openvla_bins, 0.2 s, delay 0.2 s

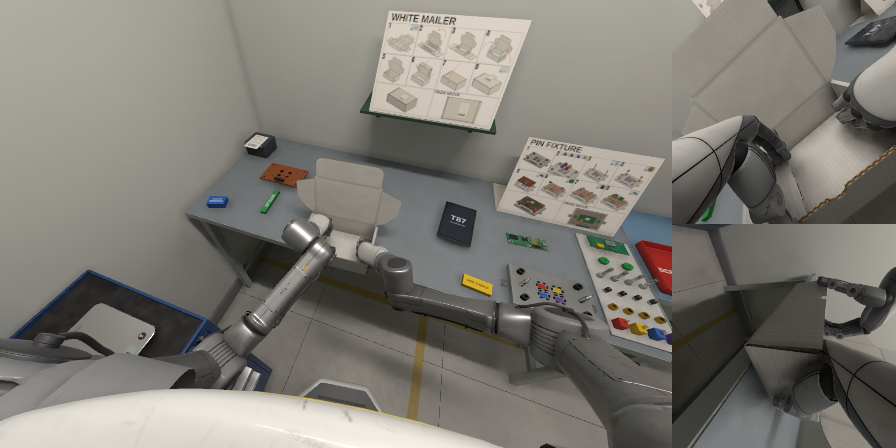R 135 91 859, 35 -13 93, -91 -29 30, 6, tips 18 46 134, 24 66 134, 6 68 135, -11 68 131. L -44 53 832, -1 52 85, -33 80 -50, 83, tips 7 21 129, 25 -77 135, 7 -78 135, -12 -78 132. Base. Head 10 50. Camera 1551, 0 -64 -77

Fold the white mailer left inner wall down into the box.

128 128 128 128 128 128 0 128 127 128 128 128 128 128 128 128 128 128 128 119 134 133 103 119 147 197 128 127 128 128 128 128 128 128 128 129 128 127 128 128 128 128 128
